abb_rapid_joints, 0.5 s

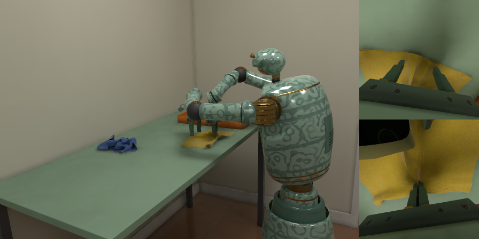R joints 125 7 -110 101 132 -84 111, 450 19 34, 1 -1 -100, 0 -100 1, 2. L joints 102 10 -84 75 125 -117 -76, 571 21 32, -1 0 -100, 1 -100 0, 74. Torso joints 203. Base. Camera -299 1547 548, 52 -82 -24, -85 -53 -5
T_ROB_R: MoveAbsJ [125.2,6.8,-109.7,100.6,131.9,-84.2,111.4], vmax, fine, tool0;
T_ROB_R: g_MoveTo 2.5;
T_ROB_L: MoveAbsJ [102.1,10.0,-84.0,75.0,125.4,-116.8,-75.7], vmax, fine, tool0;
T_ROB_L: g_MoveTo 74.0;
Set_torso [203.4];
Set_base [0.0,0.0,0.0];

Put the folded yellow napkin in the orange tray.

T_ROB_R: MoveAbsJ [125.1,6.8,-109.7,100.5,131.8,-84.2,111.4], vmax, fine, tool0;
T_ROB_R: g_MoveTo 0.7;
T_ROB_L: MoveAbsJ [99.6,10.1,-84.1,75.2,122.4,-115.1,-76.5], vmax, fine, tool0;
